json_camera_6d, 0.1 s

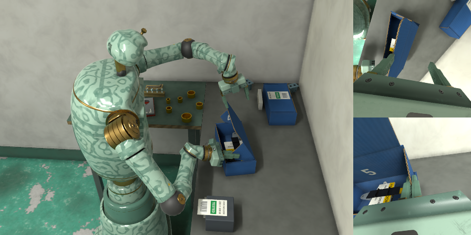R 262 166 1559, 98 7 19, 11 60 -79, 2. L 271 -74 1597, 31 74 60, 93 -36 -3, 90. Base. Camera 1222, -5 -79 -61
{"right": {"position": [0.262, 0.166, 1.559], "rotation": [0.173, -0.798, -0.577, 0.110, 0.598, -0.794], "gripper": 0.002}, "left": {"position": [0.271, -0.074, 1.597], "rotation": [-0.200, -0.569, 0.798, 0.931, -0.365, -0.027], "gripper": 0.090}, "base": [0.000, 0.000, 0.000]}

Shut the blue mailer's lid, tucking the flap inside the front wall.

{"right": {"position": [0.261, 0.165, 1.561], "rotation": [0.174, -0.795, -0.581, 0.124, 0.603, -0.788], "gripper": 0.003}, "left": {"position": [0.282, -0.051, 1.605], "rotation": [-0.125, -0.617, 0.777, 0.961, -0.270, -0.059], "gripper": 0.090}, "base": [0.000, 0.000, 0.000]}
